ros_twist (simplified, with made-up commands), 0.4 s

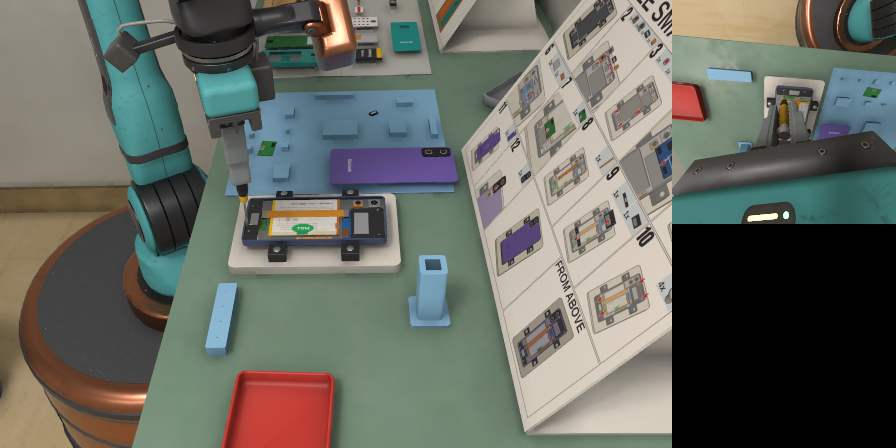R 376 -249 978, 0 0 -100, -62 78 0, 15. Camera 679 -702 1364, -30 69 -66, 93 37 -3

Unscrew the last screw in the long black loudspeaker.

twist: {linear: {x: 0.000, y: 0.001, z: 0.000}, angular: {x: 0.01, y: 0.00, z: -2.01}}
gripper: {position: 0.000}
